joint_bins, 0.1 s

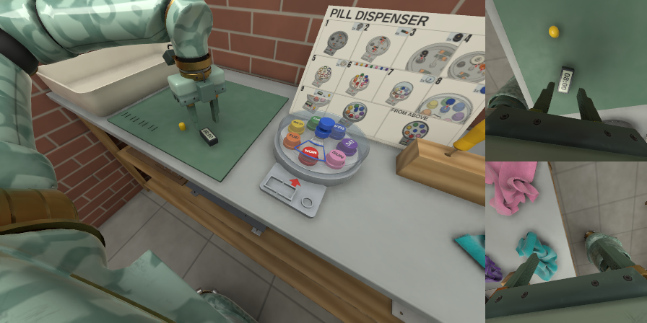R joints 43 139 -23 100 -80 110 -136, 359 -523 219, 0 0 -100, -100 -1 0, 110. L joints 143 65 -110 117 -111 113 -99, 489 310 72, 0 0 -100, 93 -37 0, 44. Torso joints 128. Base. Head 32 50. Camera 237 41 331, 54 34 -77, 53 -85 0

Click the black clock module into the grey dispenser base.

128 128 128 128 128 128 128 255 126 128 128 128 127 126 129 102 128 128 128 128 128 128
